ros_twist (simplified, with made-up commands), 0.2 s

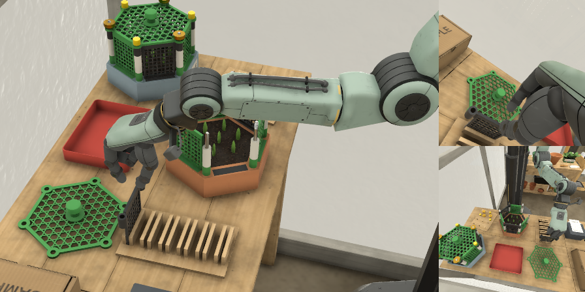R 626 -380 159, 3 -4 -100, 59 -80 5, 8, tips 20 37 149, 21 75 151, 8 53 89, -14 48 80. Camera 1018 432 1038, -44 -60 -67, -82 57 3

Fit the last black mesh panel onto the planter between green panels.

twist: {linear: {x: 0.014, y: 0.007, z: -0.089}, angular: {x: -0.01, y: -0.01, z: -0.14}}
gripper: {position: 0.007}
thumb: {thumb_x: 0.000, thumb_y: 0.000, thumb_z: 0.000}
index: {index_x: 0.000, index_y: 0.000, index_z: 0.000}
middle: {middle_x: 0.000, middle_y: 0.000, middle_z: 0.000}
ring: {ring_x: 0.000, ring_y: 0.000, ring_z: 0.000}
